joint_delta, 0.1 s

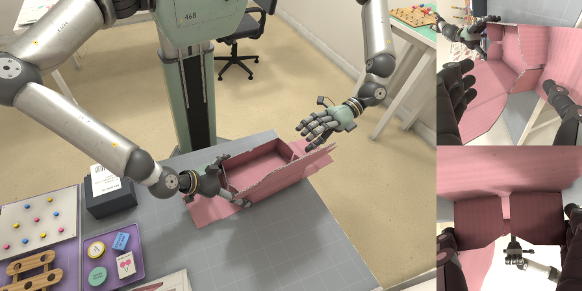R joints 83 52 -120 97 -13 30 -37, 509 -106 48, 1 82 -57, -100 2 1, 126, tips 0 -82 142, 23 78 144, 0 78 144, -23 77 145. L joints 71 61 -99 95 -24 42 46, 512 147 99, 1 -91 -42, -2 42 -91, 93, tips 0 57 145, 23 -54 147, 0 -54 147, -23 -54 146. Torso joints 734. Base. Camera 847 -313 686, -58 27 -77, 45 89 -2

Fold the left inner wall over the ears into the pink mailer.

R500500500500500500499500t500502501i500500500m500500501r500498500 L489475513523505451519501t500499500i500500500m500500500r500500500 B500500500
